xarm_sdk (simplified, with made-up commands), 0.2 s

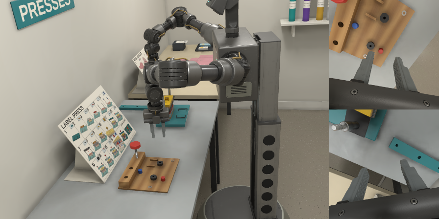R 485 -414 980, 0 0 -100, 87 49 0, 58. L 420 320 992, 0 0 -100, -100 -5 0, 36. Base. Camera 259 1687 1759, 8 -90 -43, -99 -4 -9
right.set_servo_cartesian([484.9, -413.7, 979.8, 179.9, 0.0, 119.2])
right.set_gripper_position(451)
left.set_servo_cartesian([419.7, 319.6, 991.8, -179.7, -0.2, -86.9])
left.set_gripper_position(279)
base.move(0.0, 0.0, 0.0)

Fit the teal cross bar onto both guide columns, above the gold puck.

right.set_servo_cartesian([527.7, -416.1, 941.6, 179.9, 0.0, 134.3])
left.set_servo_cartesian([420.0, 319.6, 991.7, -179.8, -0.2, -86.9])
